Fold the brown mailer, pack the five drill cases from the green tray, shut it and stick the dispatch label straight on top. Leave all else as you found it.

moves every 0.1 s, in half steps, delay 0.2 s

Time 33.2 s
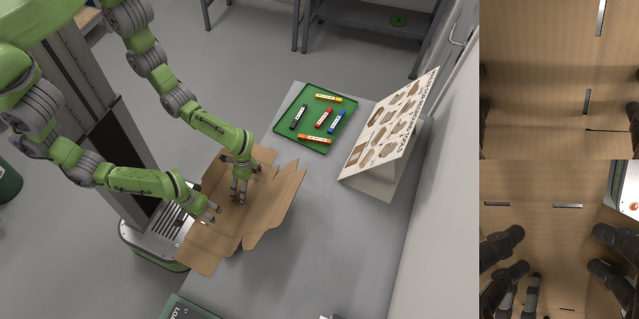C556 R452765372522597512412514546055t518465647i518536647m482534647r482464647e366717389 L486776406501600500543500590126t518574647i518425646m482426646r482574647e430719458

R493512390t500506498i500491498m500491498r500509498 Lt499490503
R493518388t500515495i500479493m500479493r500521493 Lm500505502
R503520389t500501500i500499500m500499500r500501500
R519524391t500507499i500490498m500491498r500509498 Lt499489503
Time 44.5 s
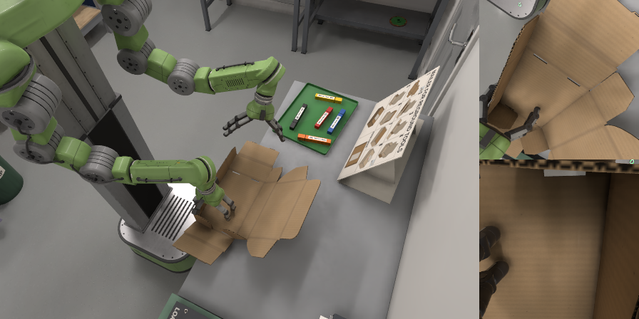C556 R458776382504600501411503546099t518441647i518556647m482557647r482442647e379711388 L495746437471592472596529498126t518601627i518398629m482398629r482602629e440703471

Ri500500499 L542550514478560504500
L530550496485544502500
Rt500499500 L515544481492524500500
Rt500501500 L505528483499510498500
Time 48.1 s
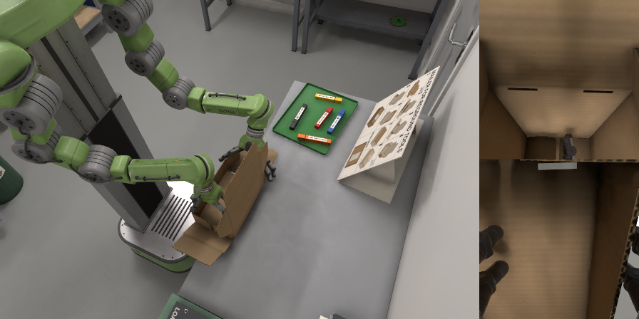C556 R457773383503600502411502545098t519444647i518558647m482557647r482442646e378710388 L486775419475586455589502454126t518601627i518398629m482398629r482601629e428722472

R511402484t500510499i500489500m500489500r500512500 Lr500499500
R514410458501508502500t500511500i500488500m500488500r500513500
R505418429503524503500i500488500m500488500r500513500 Lr500501500
R486432401505544504500t500504500i500489500m500489500r500511500 Lr500503498
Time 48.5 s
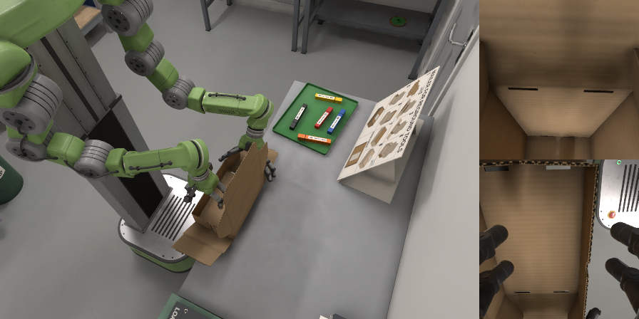C556 R457751381502600503411501546085t519450647i518551647m482550647r482450646e379704388 L486775419475586455589502454126t518601627i518398629m482398629r482600630e428722472

R462450380508564502500t500503500i500495500m500495500r500505500 Lr500503498
R444470373510576503500t500505500i500495500m500496500r500504500
R430488375509580505500t500498500i500499500m500499500r500501500
R423506379509582506500t500504500i500487499m500487499r500512499 L498504501500500500500
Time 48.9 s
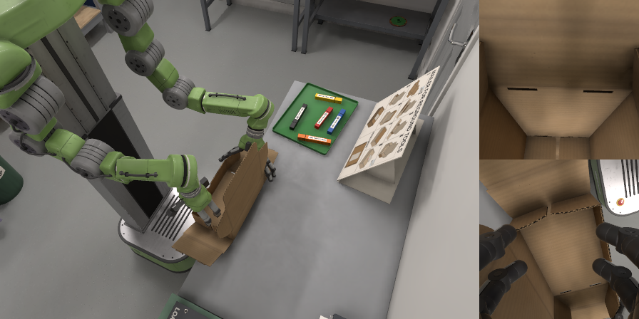C556 R453738359503600507433497574068t519456647i518540647m482540647r482460646e382697384 L486775418475586455589501454126t518601627i518398629m482398629r482603628e428722472

R419524387509582506500t500502500i500499500m500499500r500501500 Lr500499501
R419544401507582504500t500505500e480524482
R421564416507582504500t500503500e478538488 Li500499499e500496500
R430584437507578504500m500502500
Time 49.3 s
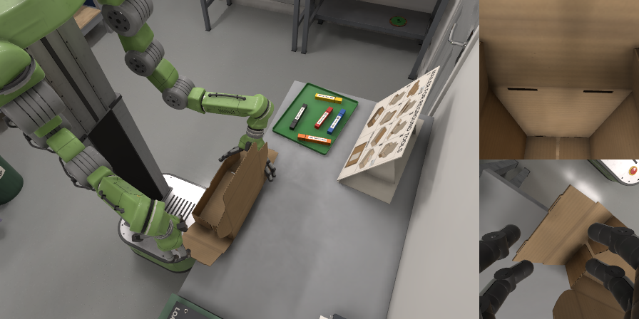C556 R437741335506599513485488598058t519459647i518534646m482534646r482466646e379698378 L486775418476586455589501454126t518601627i518398629m482398629r482603628e428722472

R446598461507574504500 Lr500498502
R465604482505556504500
R486592496501528502500
R499564502 Lr500497502
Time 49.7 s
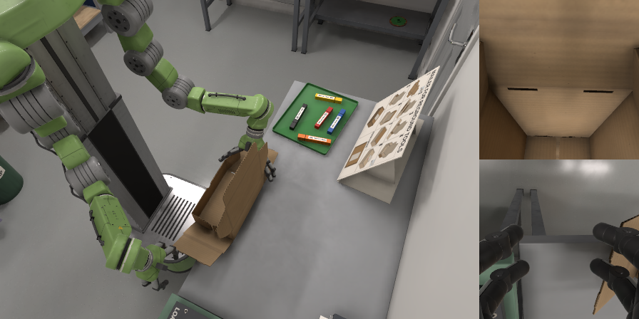C556 R425759323511598515539482591060t519462647i518537647m482537647r482463646e375708377 L486775418476586455589501454126t518601627i518398629m482398629r482604627e428721472

R503530505
Lr500497502
hold
hold
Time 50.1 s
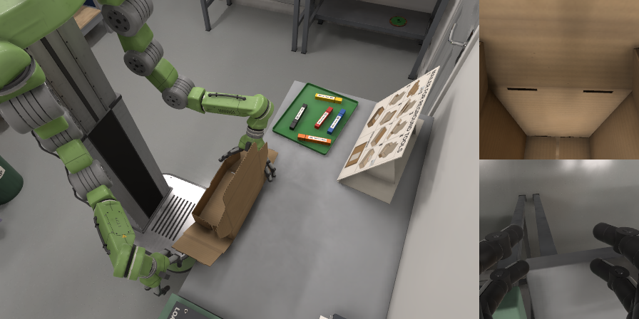C556 R424770323511598515545482588060t519462647i518538647m482537647r482463646e374713378 L486775418476586455589501454126t518601627i518398629m482398629r482601630e428721472

Lm500499500r500501500
Lr500502499
R498498501
R495498503 Lm500503503
Li500499500m500505504
Lm500506504
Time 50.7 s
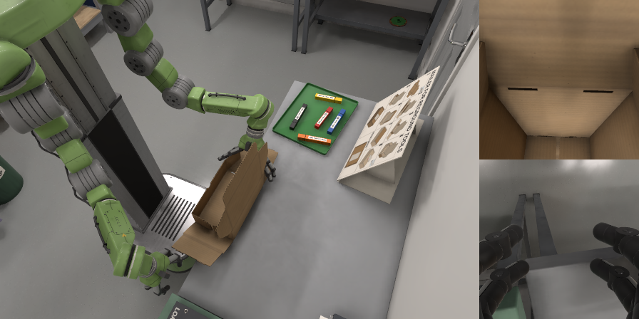C556 R424770324511598514545482588060t519462647i518538647m482537647r482463646e374714378 L486775419475586455589501454126t518601627i518398629m482394625r482603628e428721472

R500500500 Lm500506503
R501496502 Li500502501m500504502r500498502
R516474523 Lr500497502
R537446545 Li500502500m500496497
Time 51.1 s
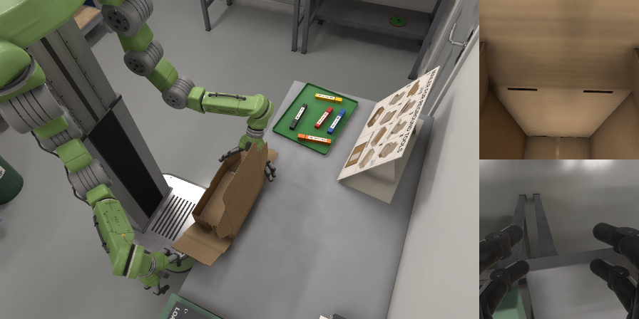C556 R424770324511598514545482588060t519462647i518538647m482537647r482463646e374714378 L486775418475586455589501454126t518601627i518396628m482400630r482604628e428721472

R556434553498500499500 Lm500495496
R567434549499500498500 L498504501i500499500m500494496
R576442548 Li500497498m500494496
R579452551 Lm500495496r500501499
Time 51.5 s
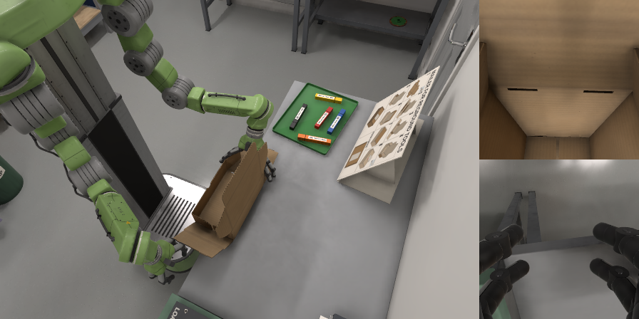C556 R431761331511599513545483588060t519462647i518538647m482537647r482463646e374712380 L486775418476586455589501454126t518601627i518401631m482402631r482600630e428721472

R571464565 Lm500497498
R559474580504500501500 Lm500499499r500502499
R543486586505500504500i500511500 Lm500501501r500501500
R532500579502502507500i500519501m500511501
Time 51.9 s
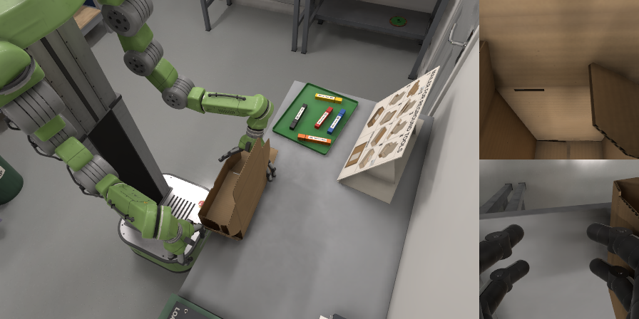C556 R446750341512599512544484588051t519462647i518529646m482534647r482463646e380709379 L486775419476586455590502456126t518601627i518398629m482396628r482602629e428721472

R524508565498502508500i500520501m500514501 Lm500503502r500497503
R517512552i500507500 Li500499500r500497502
R512522547m500501500
R507532543502500501500i500500501m500499500
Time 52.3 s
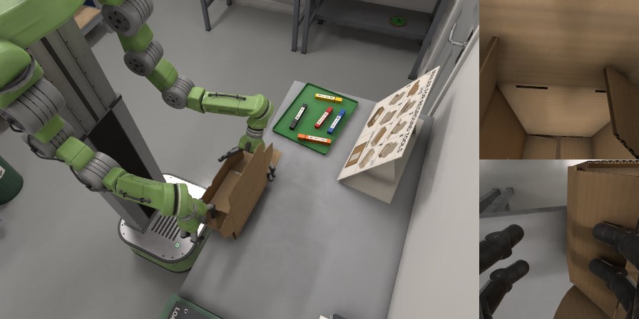C556 R454749356509598515545482588061t519462647i518539647m482538647r482462646e382709381 L486776419475585454589502455126t518601627i518398629m482397628r482604628e428721472

R503542534m500499500 Li500502501
R499550527t500503500i500499500m500498500r500502500 Lm500498499
R497558512t500505500i500495500m500495500r500505500 Li500502500
R494562498t500505500 Lm500498499
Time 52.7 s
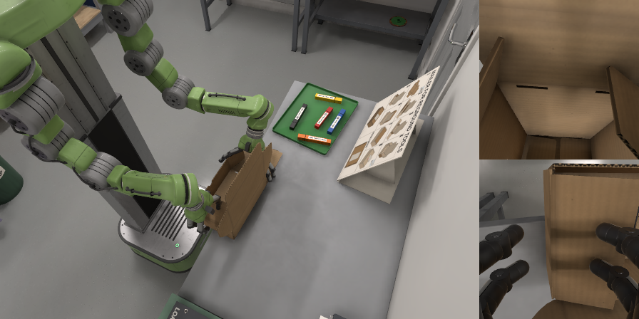C556 R456755365508598515545483588062t519462647i518540647m482537646r482462646e381713383 L486776418475586455589502454126t518601627i518397628m482400630r482601629e428721472

R493552494t500505500i500495500m500495501r500505501 Lr500501499
R495536496t500505500i500495500m500501501r500505501 Li500497497
R496522499t500506500i500499500r500505500 Li500495496m500502501
Rt500506500i500501500m500502500r500506500
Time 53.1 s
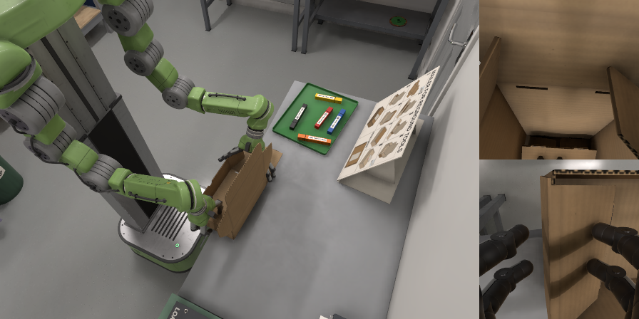C556 R456766366508598516545482588053t519467647i518536647m482533646r482467646e379717384 L486776419475586455589502454126t518601627i518402631m482396627r482601629e428721472

R499506498t500506500i500501500r500506500 Li500494495m500502501
Rt500506500r500506500 Li500494495m500501500r500502498
R499504498t500506500r500506500
R496504499t500506500r500506500 Lm500498499r500503498
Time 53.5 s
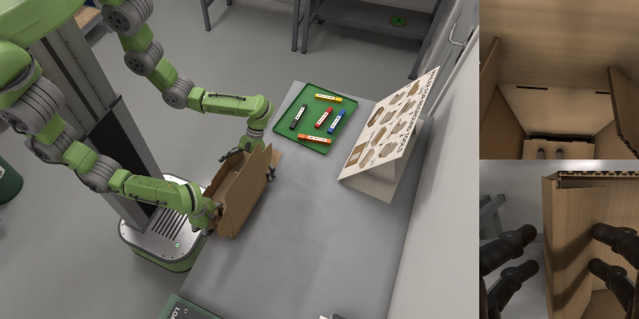C556 R455769366508598516545482588046t519474647i518536647m482535647r482472647e379717384 L486776419475586455589502454126t518601627i518400630m482399629r482601629e428721472

R496504499t500506500r500506500 Li500496496m500496497
R497504497t500506500r500506500 Lr500503498
R495506495t500501500r500506500 Lm500499499
R494508492t500508497i500487498m500487498r500512496 Lr500499501
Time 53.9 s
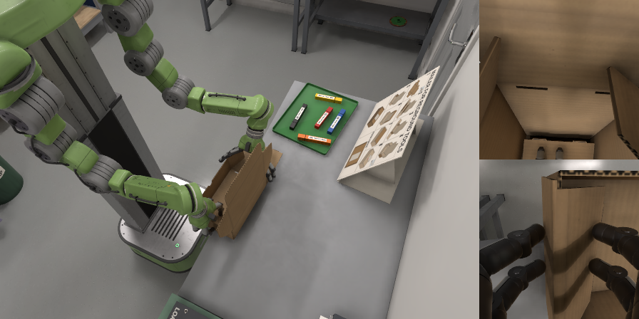C556 R455770366508598516545482588039t519482647i518536647m482536647r482480647e379717384 L486776419475586455589502454126t518601627i518397628m482398629r482604627e428721472

R492510490t500516492i500472493m500472493r500523489
R492510490t500523488i500462487m500462487r500532481 Lr500497502
R492508490i500470489m500471489r500528484 Lr500497502
R492508490t500515492i500475491m500477491r500525486 Lm500498498
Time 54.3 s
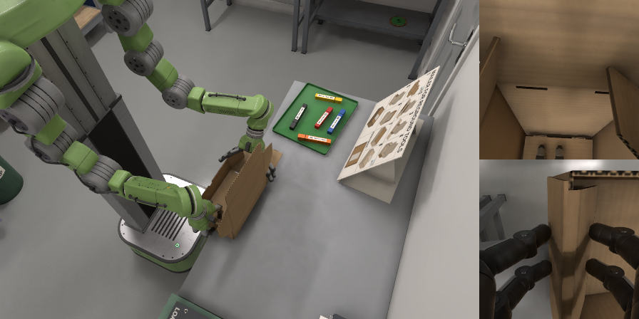C556 R455771365508598516545482588024t519489645i518529646m482528645r482488645e379718384 L486776419475586455589502454126t518601627i518398629m482398629r482605627e428721472

R494510492m500476491 Lr500499500
R495512495
Rr500523487 Lm500499499r500501499
Lr500503497
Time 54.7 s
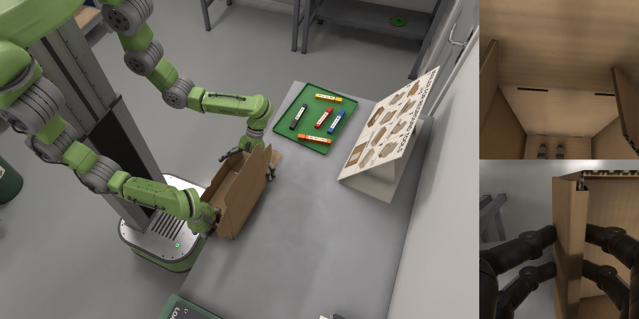C556 R454772363509598516545482587016t519493643i518525645m482524644r482492643e378718384 L486776419475586455589502454126t518601627i518398629m482398629r482601630e428721472

Lr500504497
Lr500504497
R495512496 Lr500505496
Lr500504497
L499498498
hold
Rt500513493i500474490
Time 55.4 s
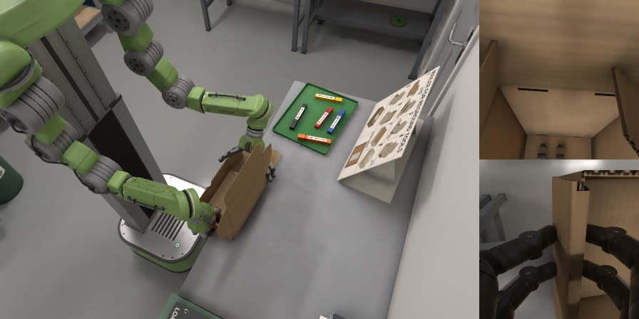C556 R454772363509598516545481587016t519493643i518525645m482524644r482492643e378718384 L486776419475586455589501454126t518601627i518398629m482398629r482604628e428721472

Lr500499500
Li500495496r500499501
Lr500499501
R498504499
R502488509 Li500501500
R505480514 Li500502502r500499501
Li500503502r500498501
